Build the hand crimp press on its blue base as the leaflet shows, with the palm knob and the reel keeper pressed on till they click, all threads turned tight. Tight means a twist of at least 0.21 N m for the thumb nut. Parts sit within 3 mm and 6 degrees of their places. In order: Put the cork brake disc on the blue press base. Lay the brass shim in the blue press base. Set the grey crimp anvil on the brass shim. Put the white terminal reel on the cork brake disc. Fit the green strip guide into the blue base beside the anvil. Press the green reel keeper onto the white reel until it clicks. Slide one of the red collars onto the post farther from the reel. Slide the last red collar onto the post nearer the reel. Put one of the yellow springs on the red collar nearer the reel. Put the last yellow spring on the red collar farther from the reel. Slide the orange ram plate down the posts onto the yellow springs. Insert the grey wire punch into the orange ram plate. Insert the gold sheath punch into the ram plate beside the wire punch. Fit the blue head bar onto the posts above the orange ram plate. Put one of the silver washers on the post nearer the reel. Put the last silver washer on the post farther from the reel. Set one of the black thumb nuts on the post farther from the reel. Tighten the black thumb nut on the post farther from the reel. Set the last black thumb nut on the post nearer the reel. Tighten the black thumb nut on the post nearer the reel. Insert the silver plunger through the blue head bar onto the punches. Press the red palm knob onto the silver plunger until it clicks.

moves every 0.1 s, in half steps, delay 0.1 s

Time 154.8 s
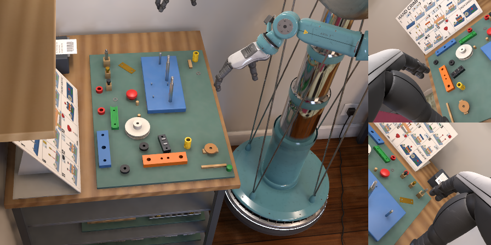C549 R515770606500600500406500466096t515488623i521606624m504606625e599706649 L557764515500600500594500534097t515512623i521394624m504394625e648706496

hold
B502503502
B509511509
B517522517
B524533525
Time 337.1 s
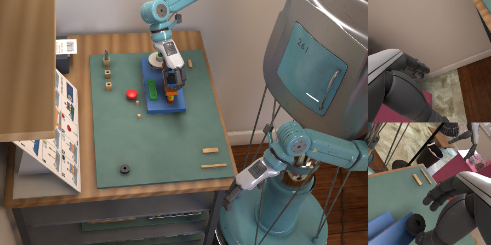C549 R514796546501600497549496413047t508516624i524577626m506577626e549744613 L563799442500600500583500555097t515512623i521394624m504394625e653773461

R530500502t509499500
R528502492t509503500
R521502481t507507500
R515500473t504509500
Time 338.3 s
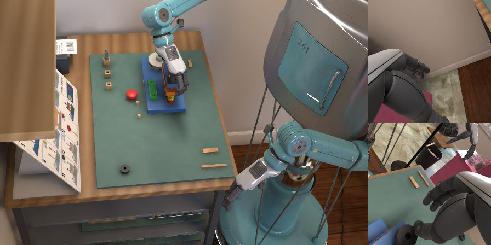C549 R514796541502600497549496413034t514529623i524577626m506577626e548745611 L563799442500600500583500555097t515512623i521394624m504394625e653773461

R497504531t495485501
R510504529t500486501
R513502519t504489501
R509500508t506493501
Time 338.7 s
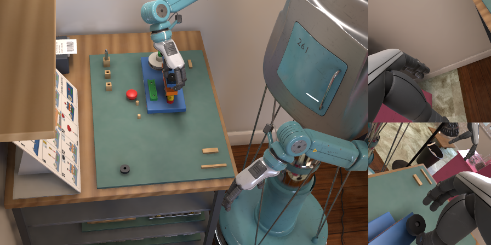C549 R514796546501600497549496413048t507515623i524577626m506577626e549744614 L563799442500600500583500555097t515512623i521394624m504394625e653773461

R503500503t508497501
Rt506500501
Rt504505501
R502500501t501506500
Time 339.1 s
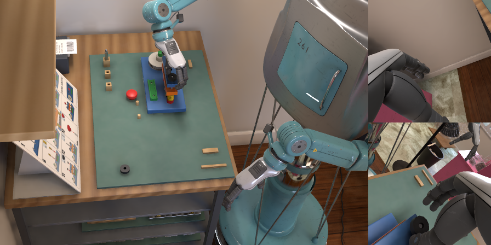C549 R515796546501600497549496413053t514510624i524577626m506577626e550743615 L563799442500600500583500555097t515512623i521394624m504394625e653773461

R512500502t500506500
R521500500t500506500
R526500494t502507500
R526500485t503509499
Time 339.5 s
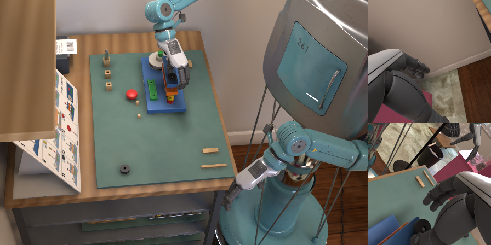C549 R517796547501600497549497413052t513510625i524577626m506577626e551743616 L563799442500600500583500555097t515512623i521394624m504394625e653773461

R519500474t503511499
R509500468t501513499
R495498469t497513499
R484500476t494509499
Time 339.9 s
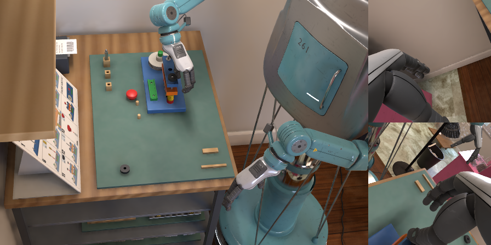C549 R520796543502600497549497413046t522516624i524577626m506577626e552744615 L563799442500600500583500555097t515512623i521394624m504394625e653773461

R476500482t491506499
R471500491t491500500
R471502504t492496500
R476502513t494493501
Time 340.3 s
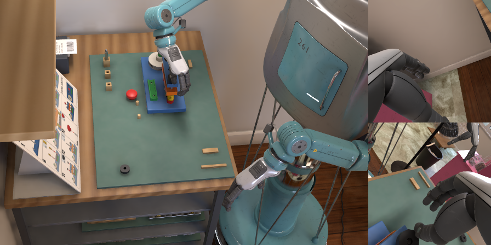C549 R516796539502600497549496413035t515527623i524577626m506577626e549746611 L563799442500600500583500555097t515512623i521394624m504394625e653773461

R485500521t498491501
R494500526t500489501
R505502528t503489501
R513502524t505490501
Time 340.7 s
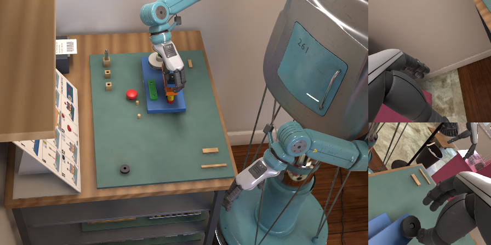C549 R513796544501600497549496413042t509521623i524577626m506577626e548745612 L563799442500600500583500555097t515512623i521394624m504394625e653773461

R523502517t507493501
R529500506t508497501
R528500495t508501501
R526500485t507504501
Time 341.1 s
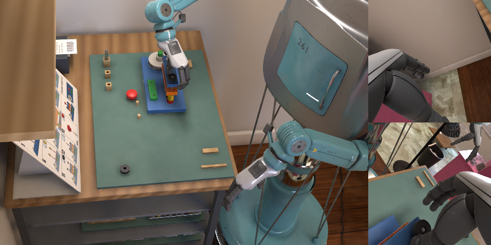C549 R517796547501600497549497413054t513508624i524577626m506577626e551743616 L563799442500600500584500555097t515512623i521394624m504394625e653773461

R519502477t506507500
R509502474t503510500
R496500471t500512500
R486498473t496513500
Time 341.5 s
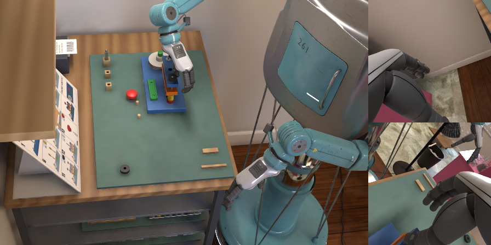C549 R520797543502600497549497413054t523509625i524577626m506577626e552744615 L563799442500600500584500555097t515512623i521394624m504394625e653773461

R476498479t494512499
R471500488t488508499
R469502503t487500499
R473502514t488494500
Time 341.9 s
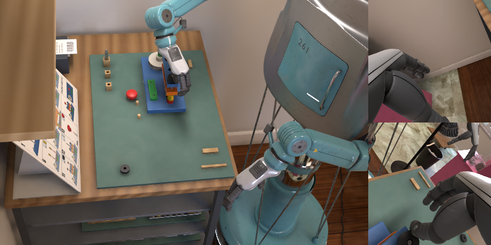C549 R516796539502600497549496413035t521527623i524577626m506577626e549746612 L563799442500600500583500555097t515512623i521394624m504394625e653773461

R482502524t491490501
R492502528t494487502
R504502527t499486502
R513502524t503487502
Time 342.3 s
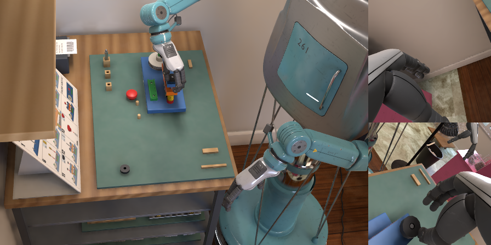C549 R513796543501600497549496413040t507522623i524577626m506577626e548744612 L563799442500600500583500555097t515512623i521394624m504394625e653773461

R523502519t506490501
R529502512t508495501
R531502497t509499501
R526502485t508503501
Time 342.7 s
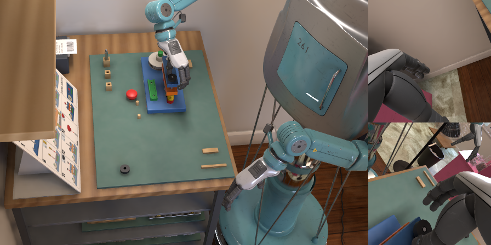C549 R517797547501600497549497413054t511508624i524577626m506577626e551743616 L563799442500600500584500555097t515512623i521394624m504394625e653773461

R518500476t506506500
R509500471t503509500
R496500468t501511499
R483500470t497512499
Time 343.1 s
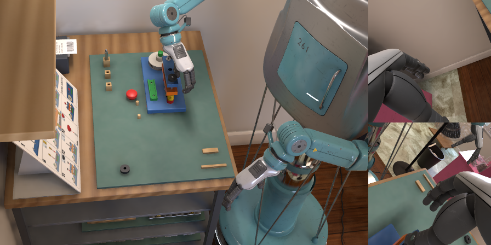C549 R521797543502600497549497413053t522509625i524577626m506577626e552744616 L563799442500600500584500555097t515512623i521394624m504394625e653773461

R473498480t494510499
R465500492
R466502506t490499500
R470502517t490495501
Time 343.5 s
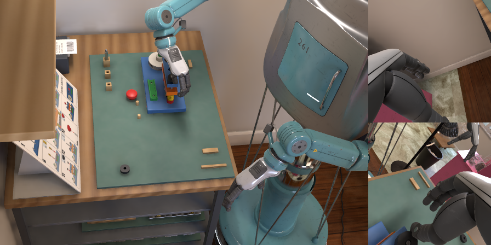C549 R516797539502600497549496413037t521525623i524577626m506577626e549746611 L563799442500600500583500555097t515512623i521394624m504394625e653773461

R480502527t491491501
R489502532t495489501
R504502532t499488501
R512502529t503488502
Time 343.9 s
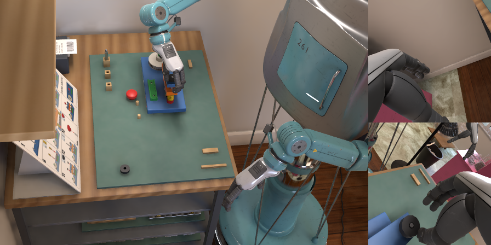C549 R513797543501600496549496413040t508522623i524577626m506577626e548744612 L563799442500600500583500555097t515512623i521394624m504394625e653773461

R511502517t506492501
Rt508496501
Rt505501500
R500500500t502504500
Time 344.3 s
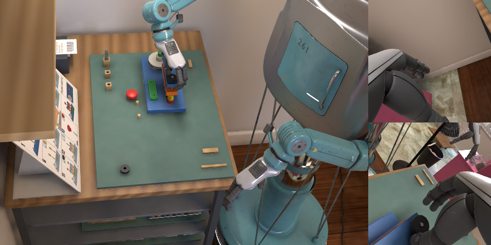C549 R515797547501600497549496413051t514511625i524577626m506577626e550743615 L563799442500600500583500555097t515512623i521394624m504394625e653773461

Rt501505500
R499500504t500501500i499498500m500498500
R494502513t501505499i499497499m500497499
R491502516t501510499i499494499m500495499
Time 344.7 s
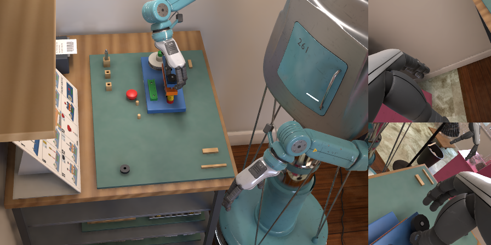C549 R514797547502600497549496413048t515513625i524576626m506577626e550743615 L563799442500600500583500555097t515512623i521394624m504394625e653773461

R492502512t501517498i499491499m500492498
R495500506t501515498i500492499m500492498
Rt500500501i501501501m500500501
R500500500t499495501i501504501
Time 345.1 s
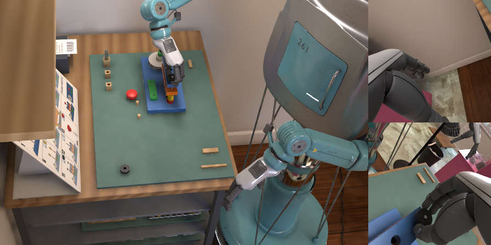C549 R513797550502600497549496413027t516526623i523568624m506568624e550742616 L563799442500600500583500555097t515512623i521394624m504394625e653773461

Rt499494501
hold
Rt500503500i500497500m500497500
Rt500506500i500495500m500495500
Ri500495500m500495500
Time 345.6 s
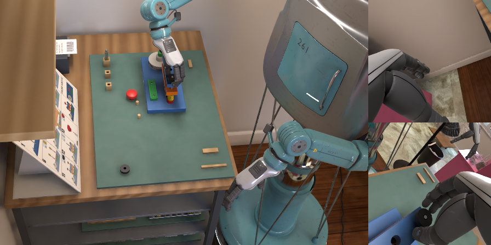C549 R513797550502600497549496413034t515522624i524571625m506571625e550742616 L563799442500600500583500555097t515512623i521394624m504394625e653773461

Rt500505500i500495500m500495500
Rt500499500i500495500m500495500
Rt500499500i500495500m500495500
Ri500499500m500495500
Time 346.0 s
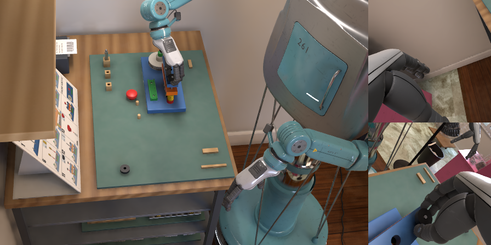C549 R513797550502600497549496413025t515526625i524566626m506565625e550742616 L563799442500600500583500555097t515512623i521394624m504394625e653773461

Rt500502500i500498500m500499500
Rt501514497i499493498m500495497
Rt503525492i498487496m500490495
R500500500500502500500
R500500500500516500500t503523493i498487496m499489496
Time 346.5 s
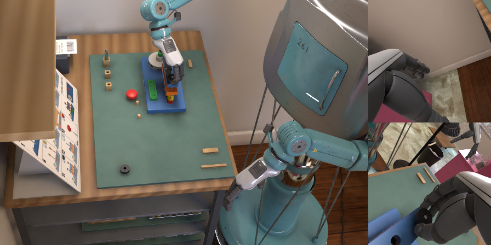C549 R513797549501600497549496413020t515528624i524564626m507563625e550742616 L563799442500600500583500555097t515512623i521394624m504394625e653773461

R500498500500530500500
R500498500500538500500
R500500500500540500500e537506518
R500500500500540500500
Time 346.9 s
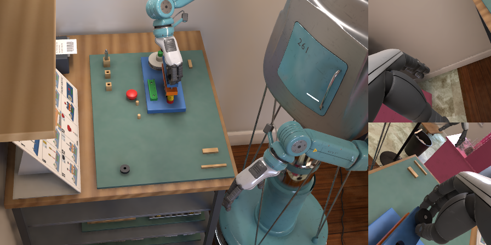C549 R513797550501600497529497404020t513528624i525563626m506562625e554742619 L563799442500600500583500555097t515512623i521394624m504394625e653773461

R500500500500540500500
R500500500500540500500t506526491i497486495m500488494
R500498500500540500500t507529489i497485494m500486493
R500498500500540500500t507532488i497483494m500485493
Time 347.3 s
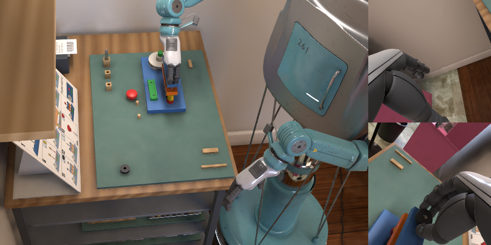C549 R513797550500600497501497400020t512528624i524562626m506562625e561743622 L563799442500600500583500555097t515512623i521394624m504394625e653773461

R500500500499540502500
R500500500499542502500t508531488
R500498500500542500500t510532488i496485494
R500500500500540500500
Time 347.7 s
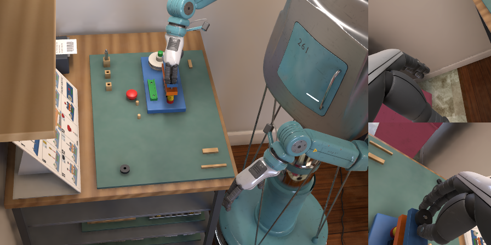C549 R513797550499600496472496404019t510528624i526561625m507562625e569745623 L563799442500600500583500555097t515512623i521394624m504394625e653773461

R500500500500540500500
R500498500500540500500t512532487m498484492e545532478
R500500500500540500500
R500500500500542500500
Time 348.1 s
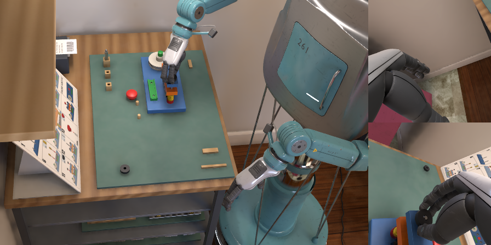C549 R513797549498600497446496416019t510528624i525561625m507562625e578750620 L563799442500600500583500555097t515512623i521394624m504394625e653773461

R500498500500542500500t514532487i496485494
R499498502500542500500
R499500502500540500500
R500500500500542500500
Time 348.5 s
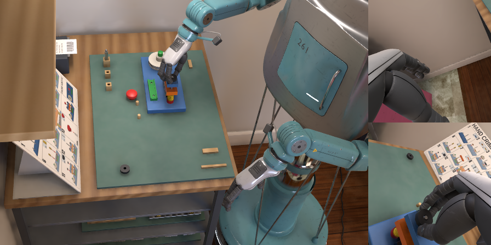C549 R513797550497600497424496435019t510528624i524561625m506563625e586757613 L563799442500600500583500555097t515512623i521394624m504394625e653773461

R499498502502540501500t516532487i497484494
R499498502502526501500
hold
Rt518532487
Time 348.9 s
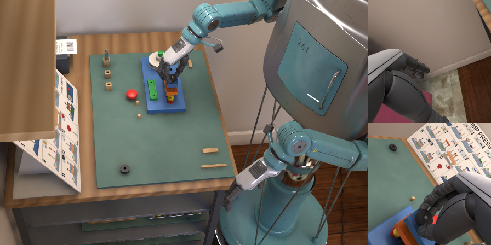C549 R513797550496600498412496453019t509528624i524561625m506563625e593762605 L563799442500600500583500555097t515512623i521394624m504394625e653773461

hold
Rt519533487
Rt510517495i498492497m499491496
Rt499500500i500499500m500499500
Rt500499500i500501500m500501500
Rt500499500i500502500m500502500
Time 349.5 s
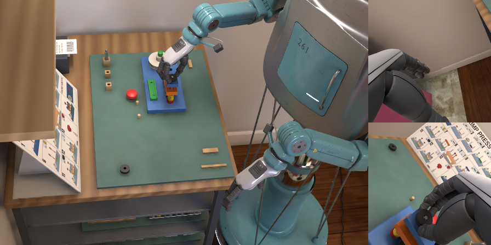C549 R513797550496600498412496453020t508527624i524562625m506564626e593762605 L563799442500600500583500555097t515512623i521394624m504394625e653773461

Rt501499500i500502500m500502500
Rt501498500i500502500m500503500
Rt504493500i500509500m500507500
Rt505489500i500516499m500511499
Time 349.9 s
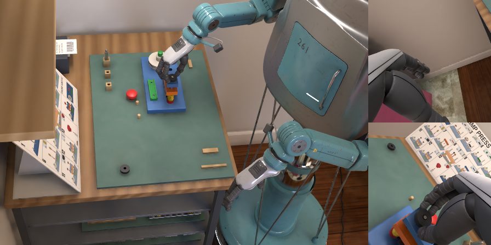C549 R513797550496600499412496453026t508525624i525565626m506567626e593763604 L563799442500600500583500555097t515512623i521394624m504394625e653773461

Rt505492500i499512499
Ri499506500m500506500
Rt502499500
hold
R500486500
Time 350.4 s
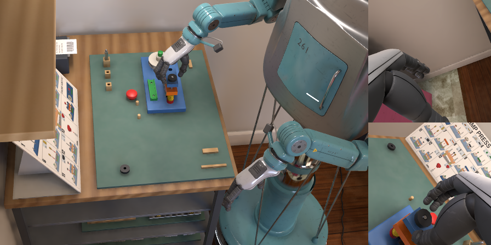C549 R513797550496600499412496453047t514516624i524578625m506577625e593763604 L563799442500600500583500555097t515512623i521394624m504394625e653773461

R500462500
R493454484
R478468452
R464496425
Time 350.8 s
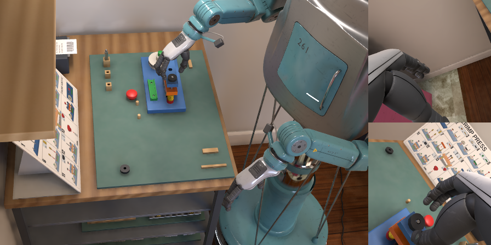C549 R512791549496600499412496453047t514516624i524578626m506577625e590763604 L563799442500600500583500555097t515512623i521394624m504394625e653773461

R457524411498498499500
R457540406
R457546406500498500500
R455546404
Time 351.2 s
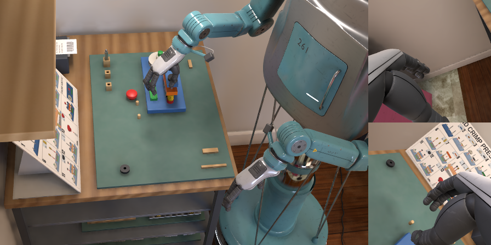C549 R504794531497600498412497453047t514516624i524578626m506577625e578769591 L563799442500600500583500555097t515512623i521394624m504394625e653773461

R455546404
R456546403499498502500e453500426
R456548403e442490438
R455548404499498502500e434482444
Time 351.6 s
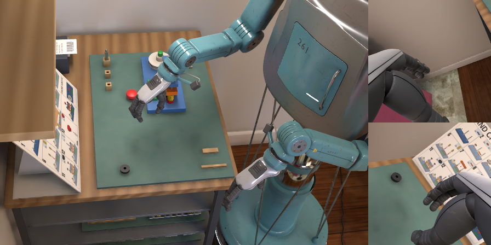C549 R495804511497600499412497452047t514516624i524578626m506577625e568770574 L563799442500600500583500555097t515512623i521394624m504394625e653773461

R454548406e431476442
R457546409e428468442
R460542411497498500500e428458439
R467542433e447462445
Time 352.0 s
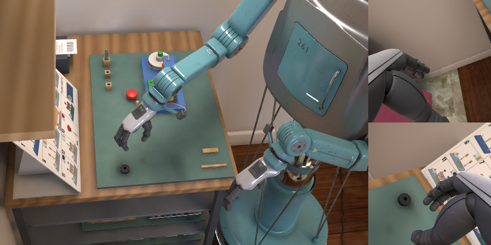C549 R486814491497600499413497451047t514516624i524578626m506577625e553765561 L563799442500600500583500555097t515512623i521394624m504394625e653773461

R480544462e474476457
R493536484
R500518494
hold
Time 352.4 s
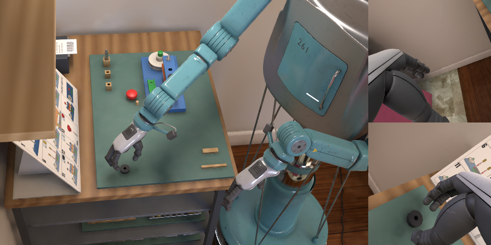C549 R481822481497600498413497450047t514516624i524578626m506577625e546759551 L563799442500600500583500555097t515512623i521394624m504394625e653773461

R502502501500500500500
R500500500
R498502499t501503501i500497500m500497500
R497510495t501505501i500495500m500495500
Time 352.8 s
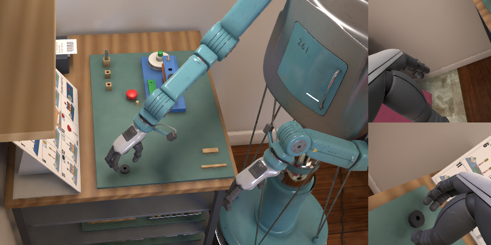C549 R481823481497600498413496450046t514516624i524577626m506577625e546759551 L563799442500600500583500555097t515512623i521394624m504394625e653773461

R495520493t501505500i500495500m500495500
R497526495t500505500i500495500m500495500
R498524496t500505500i500495500m500495500
R500516500i500494500m500495500
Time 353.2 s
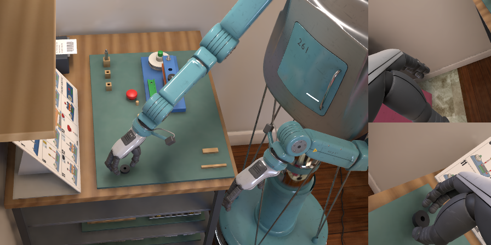C549 R480827480497600498413497450035t515521624i524572626m506571625e546758548 L563799442500600500583500555097t515512623i521394624m504394625e653773461

Rt500505500i500494500m500495500
Rt500505500i500494500m500495500
Rt500506500i500494500m500495500
Rt500506500i500494500m500495500
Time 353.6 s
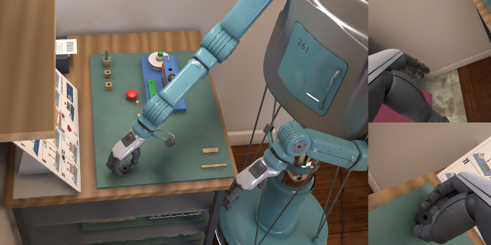C549 R480828480497600498413497450026t515525625i524565626m506565626e546758547 L563799442500600500583500555097t515512623i521394624m504394625e653773461

Rt500503499i500498499m500499499
Rt501510497i499497498m500497498
Rt501516496i499494498m500495498
Rt501519495i499492498m500493498
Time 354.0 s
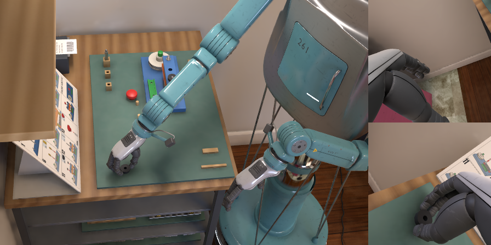C549 R480828480497600498413497450023t515526625i524563625m506564625e546758547 L563799442500600500583500555097t515512623i521394624m504394625e653773461

R498486499m500493497
R498462499i498491497m500492496
R504442514500496500500
R510430540500488500500m499492497
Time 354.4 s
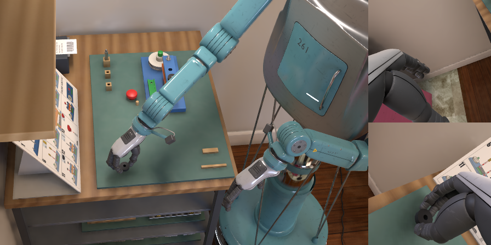C549 R480821481497600498414496450021t515527625i524563625m507564625e546759551 L563799442500600500583500555097t515512623i521394624m504394625e653773461

R521436568500478500500
R529454590501472498500
R533466601501468498500
R532470605501466498500
